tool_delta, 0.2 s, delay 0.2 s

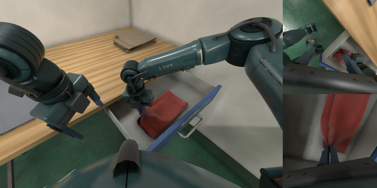R 5 423 295, 18 98 -6, 94 -19 -28, 5. L -146 279 176, 15 98 13, 34 -17 92, 90. Base. Head -5 46. Camera 1182, 0 72 69, 100 0 0

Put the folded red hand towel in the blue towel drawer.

R502490512499499503511 L500500500 B500500500 E500500
